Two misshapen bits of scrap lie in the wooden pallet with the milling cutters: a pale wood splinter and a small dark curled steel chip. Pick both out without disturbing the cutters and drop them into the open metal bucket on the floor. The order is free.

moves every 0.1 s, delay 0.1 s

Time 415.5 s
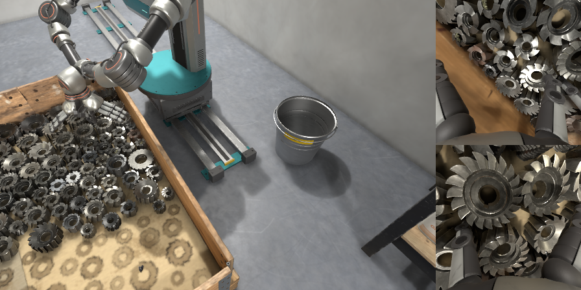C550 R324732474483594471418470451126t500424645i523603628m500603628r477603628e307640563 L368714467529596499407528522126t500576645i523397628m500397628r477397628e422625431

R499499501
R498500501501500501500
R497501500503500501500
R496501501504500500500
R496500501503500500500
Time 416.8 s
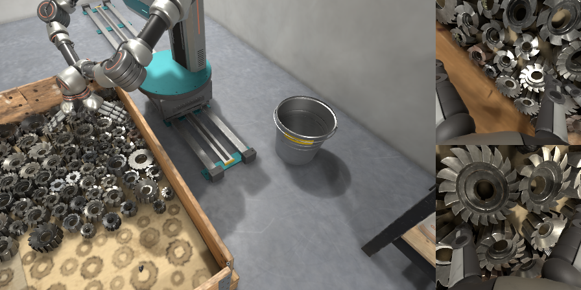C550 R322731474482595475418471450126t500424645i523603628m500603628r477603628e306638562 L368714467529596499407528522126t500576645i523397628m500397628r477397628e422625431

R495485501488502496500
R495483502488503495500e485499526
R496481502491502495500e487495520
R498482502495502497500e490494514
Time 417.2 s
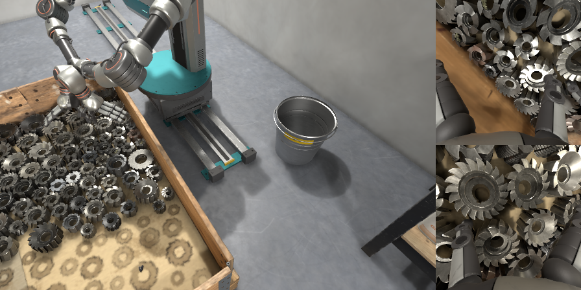C550 R320724474486591461415469457126t500424645i523603628m500603628r477603628e302638571 L368714467529596499407528522126t500576645i523397628m500397628r477397628e422625431

R499486501
R499490500499500499500
hold
R500499500500500500500
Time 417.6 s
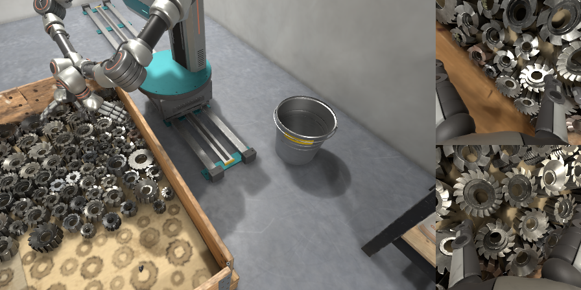C550 R320718474489589457414469459126t500424645i523603628m500603628r477603628e298635574 L368714467529596499407528522126t500576645i523397628m500397628r477397628e422625431

hold
hold
hold
R500503499500499500500 L492503507499506500500
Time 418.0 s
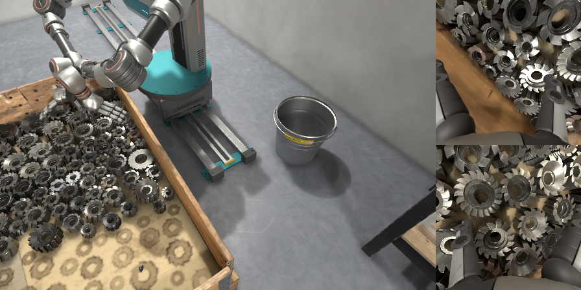C550 R320718474489589457414469459126t500424645i523603628m500603628r477603628e298635574 L368714467529596499407528522126t500576645i523397628m500397628r477397628e422625431

R500506498500497500500 L484506513499511500500
R501509498500496499500 L481506515499514500500
R501511498500496499500 L482506513499515501500
R500512499 L485507509499515501500
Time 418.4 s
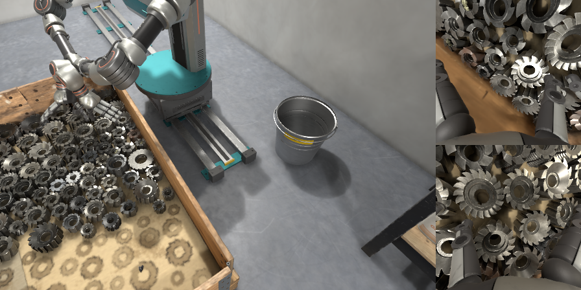C550 R320721474491590456415470456126t500424645i523603628m500603628r477603628e299636574 L362716472528596493412529537126t500576645i523397628m500397628r477397628e415626436

R500513499 L488508506499514501500
R500513499 L492511504500509501500
R501513499 L498514502
R500512498 L500517501500500500500
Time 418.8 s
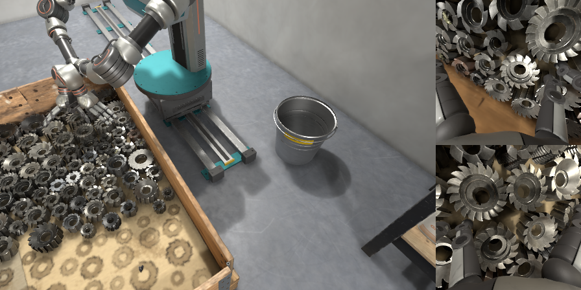C550 R320726473492590456416470455126t500424645i523603628m500603628r477603628e301639573 L357720474526596488419528551126t500576645i523397628m500397628r477397628e409628441

R500510498e505502495 L500518499e497506505
R500508499 L501517499
R500506499 L502515500
R501505499 L502513501
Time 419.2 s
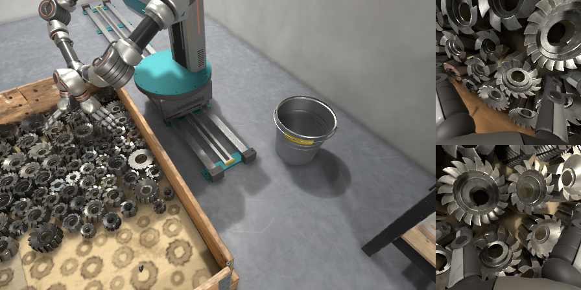C550 R320731472492590456416470455126t500424645i523603628m500603628r477603628e303641572 L357728474526596488419529551126t500576645i523397628m500397628r477397628e408631443

R501503499 L501511501
L500508501
L500506500
L501503500
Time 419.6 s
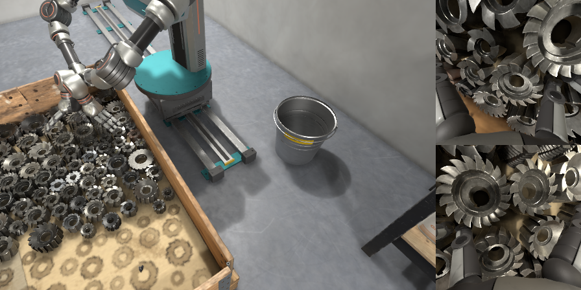C550 R320732472492590456416470455126t500424645i523603628m500603628r477603628e304642571 L358732474526596488419528551126t500576645i523397628m500397628r477397628e408634445

hold
hold
R499501500 L500500500
R499503500 L499501500
hold
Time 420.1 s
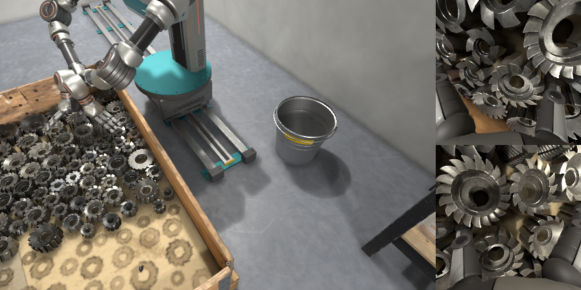C550 R320732472492590456416470455126t500424645i523603628m500603628r477603628e304642571 L358733474526596488419528551126t500576645i523397628m500397628r477397628e408634445

hold
hold
L499500499
hold
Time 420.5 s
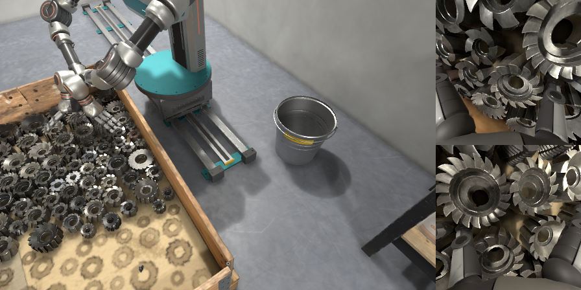C550 R320732472492590456416470455126t500424645i523603628m500603628r477603628e304642571 L358733474526596488419528551126t500576645i523397628m500397628r477397628e408635446

hold
hold
hold
L499500499
hold
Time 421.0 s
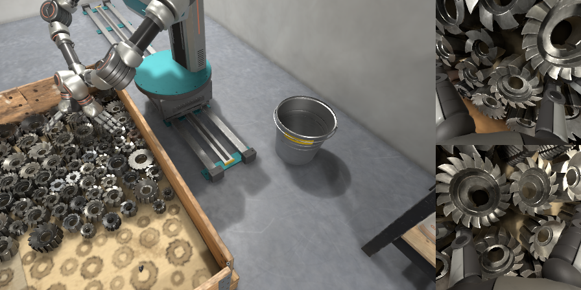C550 R320732472492590456416470455126t500424645i523603628m500603628r477603628e304642571 L357733474526596488419528551126t500576645i523397628m500397628r477397628e408635446

hold
hold
hold
hold
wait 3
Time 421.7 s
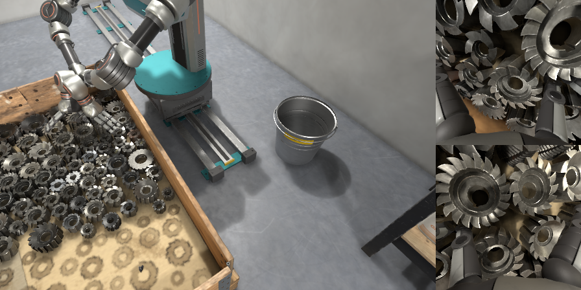C550 R320732472492590456416470455126t500425645i523603628m500603628r477603628e304642571 L357733474526596488419528551126t500576645i523397628m500397628r477397628e408635446

L500498500
R500500499 L499496499
hold
hold
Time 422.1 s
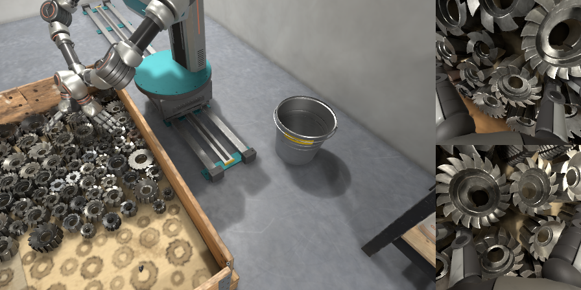C550 R320732472492590456416470455126t500425645i523603628m500603628r477603628e304642571 L357732474526596488419528551126t500576645i523397628m500397628r477397628e408634445

hold
L500499500
R500500501 L499497499
hold
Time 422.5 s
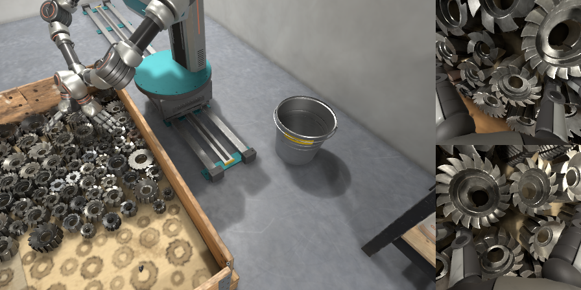C550 R320732472492590456416470455126t500424645i523603628m500603628r477603628e304642571 L357731473526596488419528551126t500576645i523397628m500397628r477397628e408634445

hold
hold
L500502501
L500504501
L500503500
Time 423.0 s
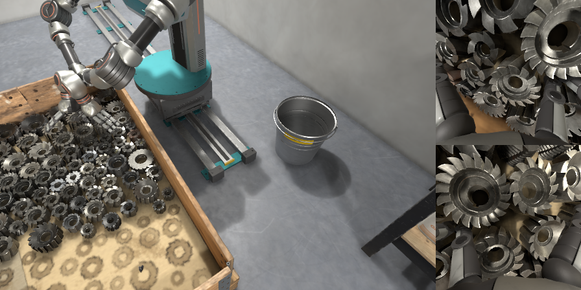C550 R320732472492590456416470455126t500424645i523603628m500603628r477603628e304642571 L357732474526596488419528551126t500576645i523397628m500397628r477397628e408634445

hold
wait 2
L500501500
hold
hold
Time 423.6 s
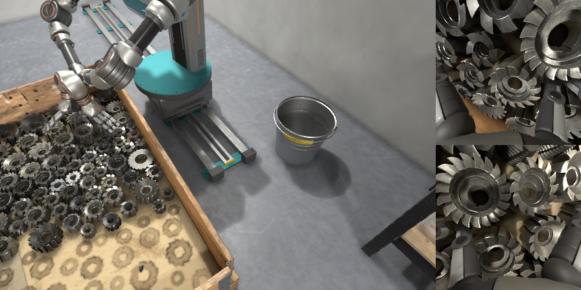C550 R320732472492590456416470455126t500424645i523603628m500603628r477603628e304642571 L357732473526596488419528551126t500576645i523397628m500397628r477397628e408634446

hold
R501499497501495501500 L500500500
R502499494502491502500 L501499501
R503499494502489502500 L502499502
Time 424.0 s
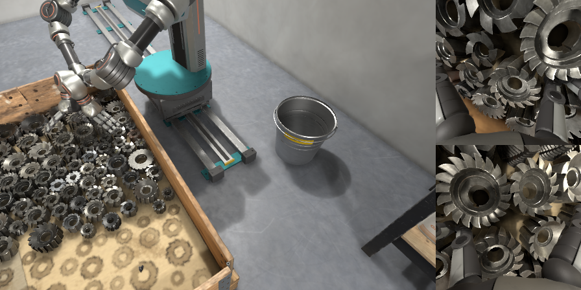C550 R320732472493590456418470452126t500424645i523603628m500603628r477603628e304641570 L357732473525596488419528551126t500576645i523397628m500397628r477397628e408634446

R503500495501489501500 L503500502
L502502501
R501500499500498500500 L501503501
hold
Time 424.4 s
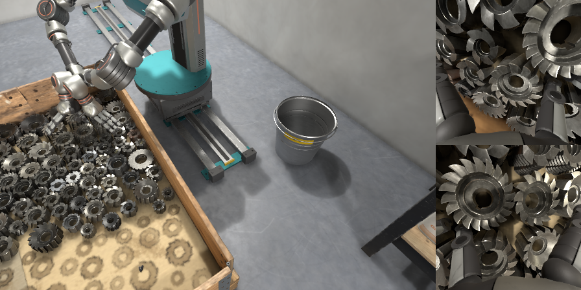C550 R321732470497590457426469441126t500424645i523603628m500603628r477603628e304639567 L358733474526596488419528551126t500576645i523397628m500397628r477397628e408635446

R500500500 L500501500
hold
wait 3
R501501500 L500501500
hold
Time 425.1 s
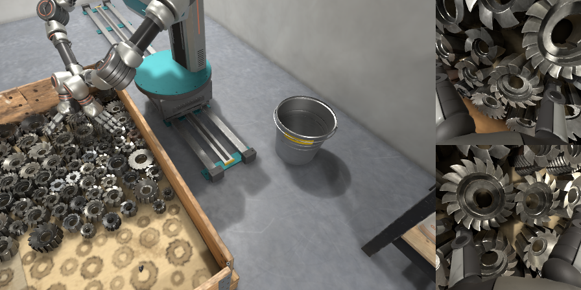C550 R321732469497590457426469440126t500424645i523603628m500603628r477603628e304638567 L358733474526596488419528551126t500576645i523397628m500397628r477397628e408635446

L500500500
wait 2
R500500501
hold
L500501500
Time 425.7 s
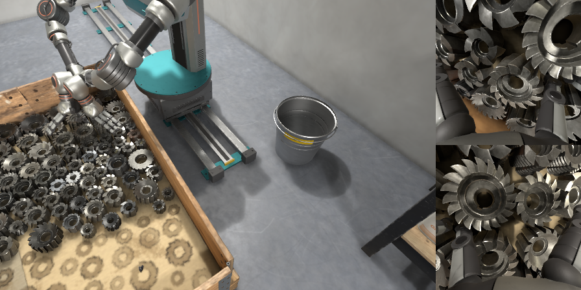C550 R321732470497590457426469440126t500424645i523603628m500603628r477603628e304639567 L358733474526596488419528551126t500576645i523397628m500397628r477397628e408635446

hold
hold
R501500500 L500500500
hold
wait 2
